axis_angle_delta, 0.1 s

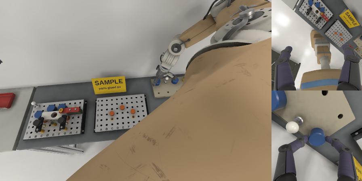R 256 -490 43, 15 0 -99, -4 100 0, 41, tips 0 -29 146, 0 29 146. L 402 76 527, 0 0 -100, 0 -100 0, 126, tips 0 75 146, 0 -74 147. Base. Head -49 60. Camera 59 -54 722, 33 -37 -87, -75 -66 0

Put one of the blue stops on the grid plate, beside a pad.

right position: 0.0 0.0 0.0; gripper: 2.4; thumb: 0.0 1.2 -0.4; index: 0.0 -1.7 -0.5
left rotation: -0.75 -0.65 0.11 0.1
